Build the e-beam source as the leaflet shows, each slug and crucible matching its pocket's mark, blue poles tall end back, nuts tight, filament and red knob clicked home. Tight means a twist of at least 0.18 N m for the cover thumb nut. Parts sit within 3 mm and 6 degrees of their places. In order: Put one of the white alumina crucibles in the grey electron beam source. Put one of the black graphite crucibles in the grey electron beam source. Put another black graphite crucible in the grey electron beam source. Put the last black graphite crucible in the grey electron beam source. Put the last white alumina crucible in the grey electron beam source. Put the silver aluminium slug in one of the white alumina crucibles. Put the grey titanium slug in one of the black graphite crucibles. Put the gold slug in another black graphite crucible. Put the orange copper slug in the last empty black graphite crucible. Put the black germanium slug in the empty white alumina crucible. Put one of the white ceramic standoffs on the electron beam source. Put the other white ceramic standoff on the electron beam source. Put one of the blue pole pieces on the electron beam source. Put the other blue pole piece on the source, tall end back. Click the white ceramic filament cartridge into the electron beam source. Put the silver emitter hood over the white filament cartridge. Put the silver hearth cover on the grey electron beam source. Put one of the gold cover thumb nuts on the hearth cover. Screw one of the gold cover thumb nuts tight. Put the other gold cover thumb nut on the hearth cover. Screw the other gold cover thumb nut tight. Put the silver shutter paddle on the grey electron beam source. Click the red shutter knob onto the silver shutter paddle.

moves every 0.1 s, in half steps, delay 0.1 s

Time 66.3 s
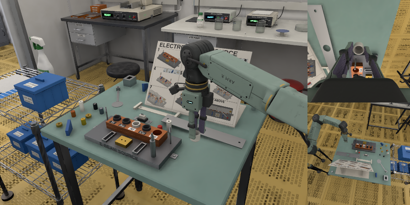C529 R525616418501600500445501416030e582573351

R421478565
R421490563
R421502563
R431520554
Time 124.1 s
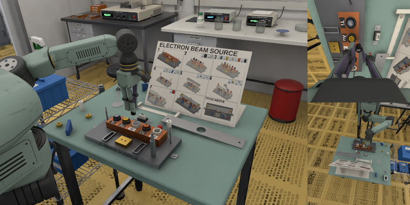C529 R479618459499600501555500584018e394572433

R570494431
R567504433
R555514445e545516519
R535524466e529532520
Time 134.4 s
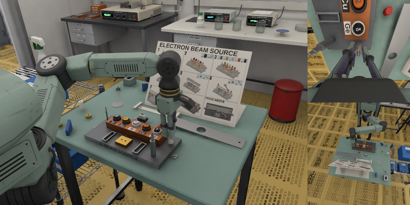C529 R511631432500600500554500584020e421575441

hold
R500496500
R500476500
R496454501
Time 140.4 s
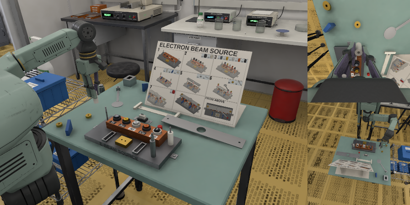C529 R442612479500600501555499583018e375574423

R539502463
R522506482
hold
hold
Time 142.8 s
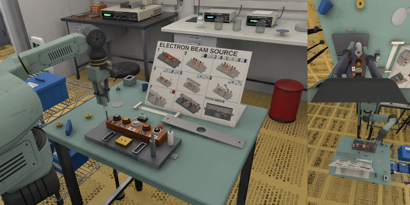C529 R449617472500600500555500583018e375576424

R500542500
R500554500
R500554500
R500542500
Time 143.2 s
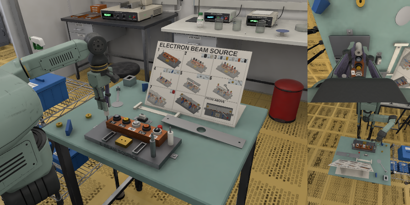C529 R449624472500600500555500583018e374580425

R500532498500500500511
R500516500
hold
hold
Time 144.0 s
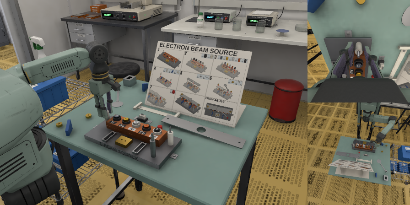C529 R449629472500600500556500583030e373582425

R456468516500526500497
R429482523500544500500e469492472
R407494521500560500500e457490459
R396502503500570500500e442506449
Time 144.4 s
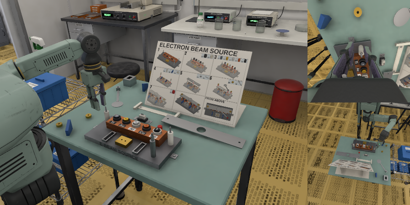C529 R440622475500600500571500571027e370580422

R398510479500572500500e436508437
R411520455500570502500e436504427
R425526444500564502500e440514428
R447532454500546500500
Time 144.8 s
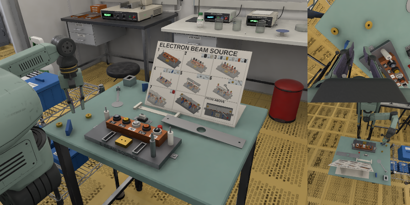C529 R419624471500600500597500526027e357581408

R469534470500528500500
R488524486498514502500
hold
R500500500
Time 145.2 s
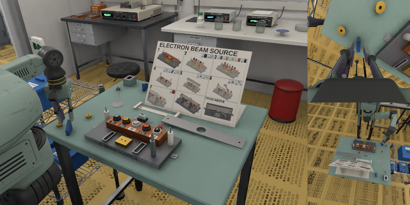C529 R411631464500600500600500501027e350586400

R500500500500500500500
R500500500
hold
hold
R500522500500502500500
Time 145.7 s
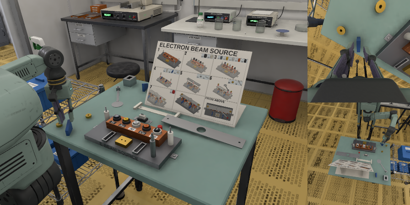C529 R411630464500600500600500501027e349586400

R498542498
R498548498500502500500
R500538500
R500524500
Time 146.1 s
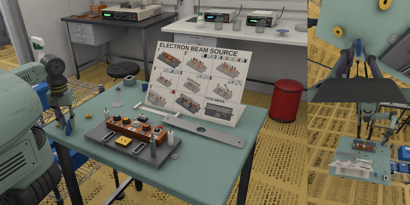C529 R411638464500600500600500500027e349590400

hold
hold
R500498500500500500473
hold
hold
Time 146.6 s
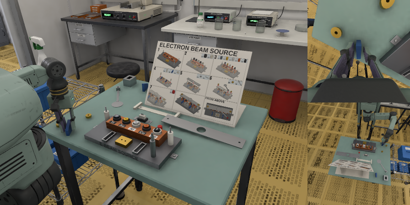C529 R411640464500600500600500500025e348591399

hold
hold
hold
hold
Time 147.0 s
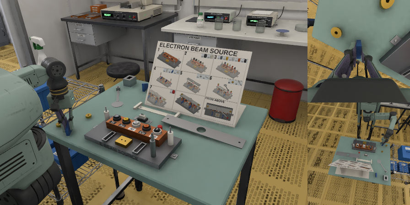C529 R411640464500600500600500500012e348591400

hold
R502498500
R507482497500504500500
R518462491500508500500
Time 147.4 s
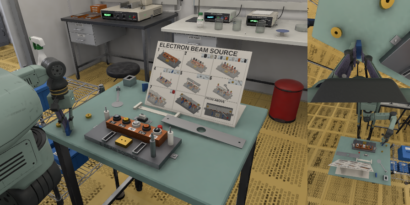C529 R411640464500600500600500500012e348591400

R546454480500518500500
R573460471500526500500
R590468464500532500500
R593476460500536500500
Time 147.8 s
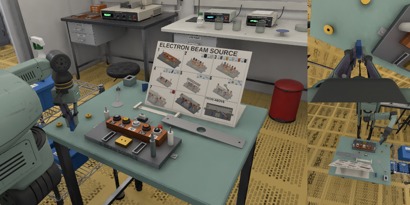C529 R422631459500600500599500484012e353586405

R595482459500538500500
R595484459500538500500
R591492460498534500500
R586502463498530498500e549490546
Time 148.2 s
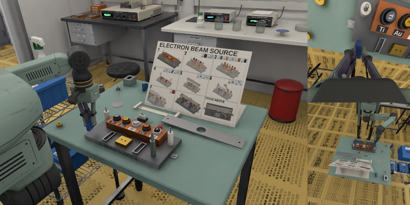C529 R440628451499600501592501461012e360583414

R564514473500522498500
R537524485500514498500
R516518493
hold
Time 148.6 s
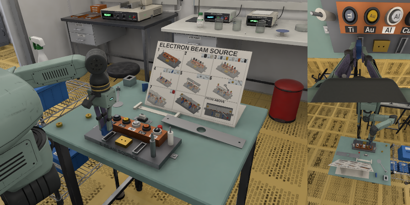C529 R454631445500600500584500445012e368583421

hold
hold
R500500500
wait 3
R500500500
R500502500
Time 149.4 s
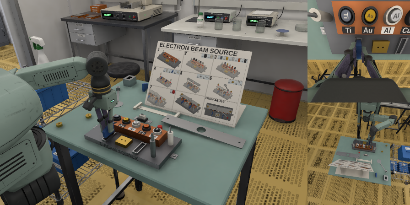C529 R455631445500600500584500445012e368584422

R498506500
R498508500
R500510500
R500510500
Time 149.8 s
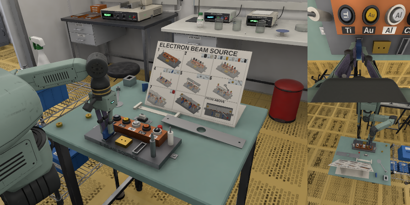C529 R454633445500600500584500445012e368584421

R500510500
R500508500
R500506500
hold
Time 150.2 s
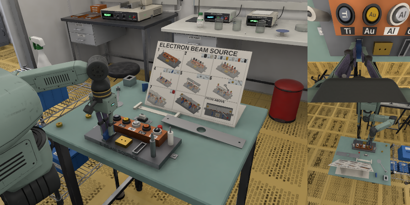C529 R455635445500600500584500445012e368585422

R500500500
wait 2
R500502500500500500510
hold
R500500500
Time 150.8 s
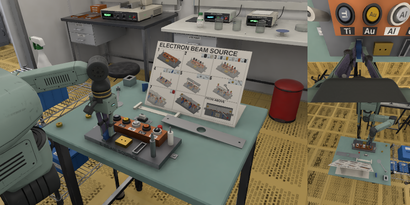C529 R455636445500600500584500445016e368586422

hold
R500486500
R502460500
R509444508
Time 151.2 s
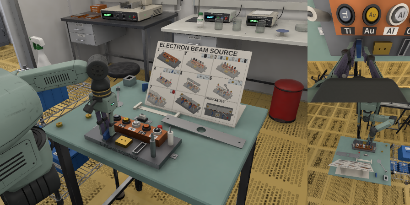C529 R455633445500600500584500445022e368585422

R517442519
R532454536
R549468556
R559484568
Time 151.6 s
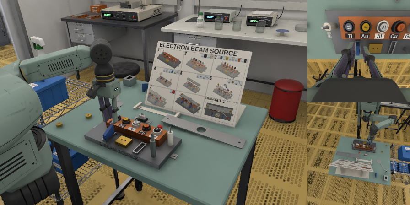C529 R460622451500600500584500445022e373580424

R564500573
R556512563
R540518546
R525518529
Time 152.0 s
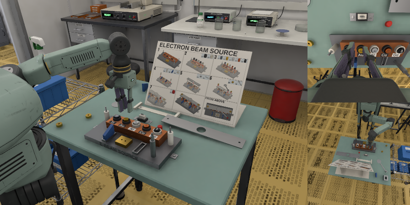C529 R473623466500600499584500445022e390579434

hold
hold
hold
B501502500
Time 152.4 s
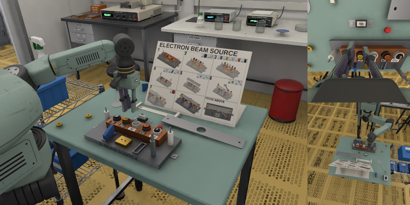C529 R474624467500600500584500445022e391580435

B506507500
B512514500
B518522500
B523528500
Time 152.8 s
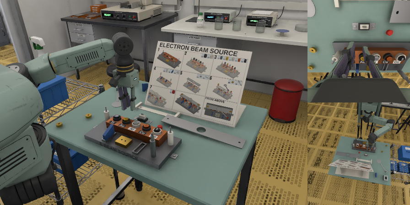C529 R473624472500600500584500445022e390580438

B527534500
B529537500
B531538500
B532539500
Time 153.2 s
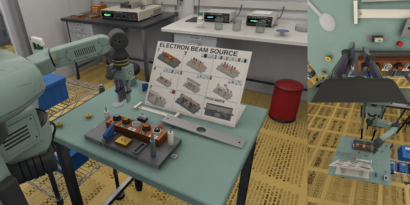C529 R466624493500600500584500445022e383580460

B531538500
B529536500
B526532500
B521525500
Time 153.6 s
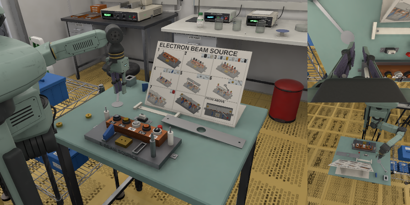C529 R459624512500600500584500445022e377580480

B515519500
B510512500
B504505500
hold
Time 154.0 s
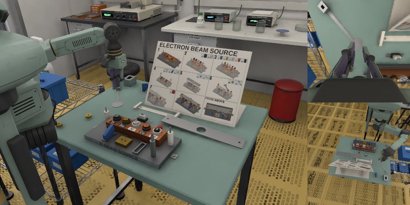C529 R457624519500600500584500445022e374580487

hold
hold
hold
hold
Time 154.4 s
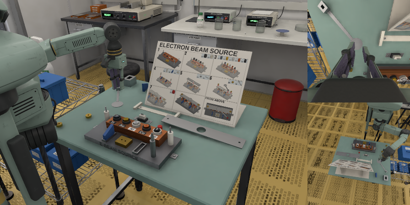C529 R457624519500600500584500445022e375580486

hold
R513492517500498500500
R530486536500496500504
R551490556500494500500
R564500573500490500500
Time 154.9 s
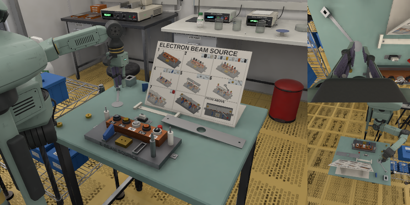C529 R460622523500600500584500447023e379579488

R572506582502488500500
R572512584502488500500
R570516582502488500500
R565524577502488500500
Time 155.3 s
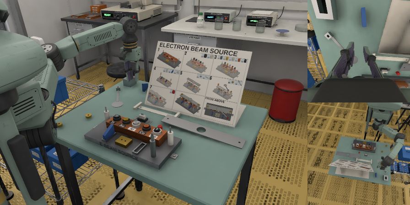C529 R477624542500600499589500454026e406581494

R548534558504492499500
R530538534504494499500
R511524516
hold
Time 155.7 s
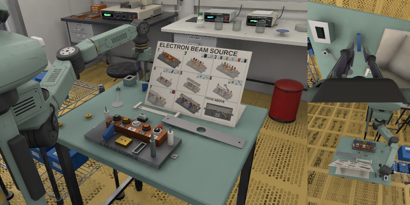C529 R486630552500600499592500460026e418585495

hold
R500500500
hold
hold
hold
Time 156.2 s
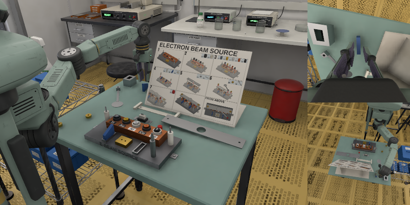C529 R486630552500600500592500460026e418585495

R500522500500498500500
R500544500500494500500
R500552502
R500540500500498500474
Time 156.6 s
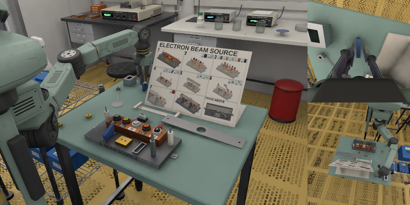C529 R486636552500600500593500462026e417587495

R498524500
hold
R500500500
hold
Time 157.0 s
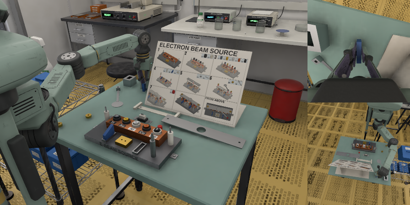C529 R486641552500600500593500463012e416589496

hold
hold
hold
R500496498
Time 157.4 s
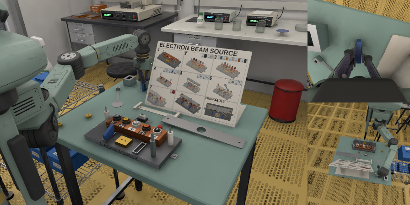C529 R486641552500600500593500462012e416589496

R499480492500494500500
R496460479500484500500
R487454449500470500500
R480460421498458500500
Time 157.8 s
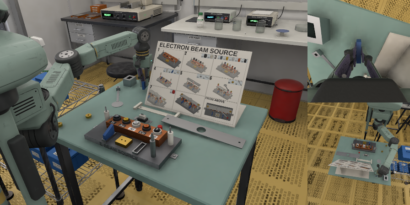C529 R485635549500600501596500470012e414587495

R477468404498448500500
R476476396498442500500
R477480392498436500500
R479482390496430501500
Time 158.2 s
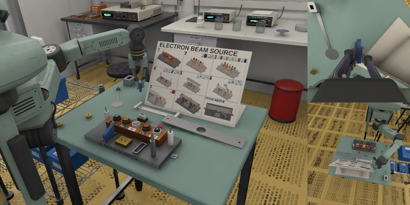C529 R480629528500600502600499510012e399581493

R483482391496428501500
R486482390498424500500
R487484392498422500500e470476484
R492482391498420500500e480480486
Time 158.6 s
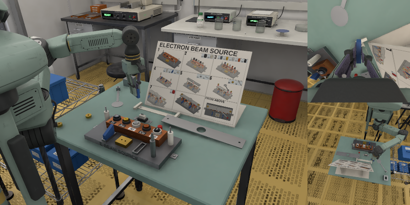C529 R477625501500600501575499566012e387572488

R496484391496420499500e491492494
R500482390496420499500e503492496
R502482389498418500500e510494500
R504482391498418502500e522496504
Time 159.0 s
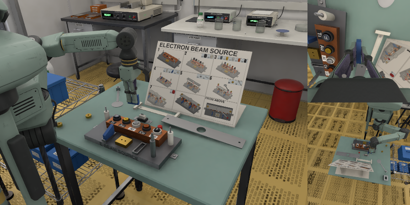C529 R476622481500600501533499594012e386570487

R508482390498420502500e533498508
R512482388498422500500e545496508
R516486389498426500500e555494508
R518490389498428500500e566492506
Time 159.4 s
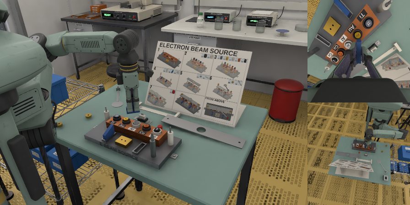C529 R478619457500600501475499597012e392569488

R520500392498432500500e580502509
R520510392498436500500e594516511
R519528408498444500500e586516508
R516546426498454500500e575520504
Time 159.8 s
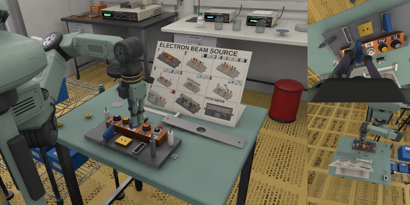C529 R482620435500600500433499574012e409569490

R508554455498466500500e552530507
R504552476498474498500e527528507
R502532490498484500500
hold
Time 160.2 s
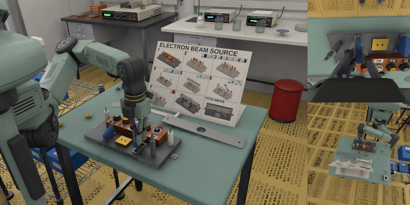C529 R484631426500600500417500555012e421573491

R500498500500500500500
hold
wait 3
R500502500
R502506500
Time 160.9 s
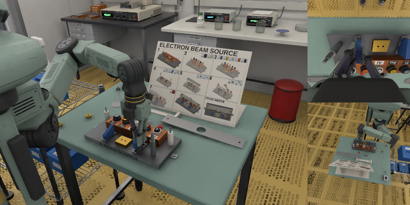C529 R484631426500600500416500555012e421574491

R502510500
R500510500500498500500
R500508500
R500508500
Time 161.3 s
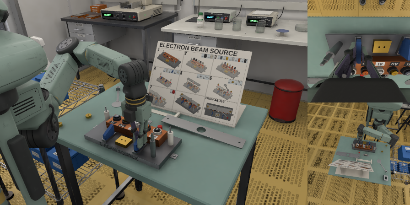C529 R484633426499600500416500555012e421574491

R500510500
R500512502
hold
R500502500
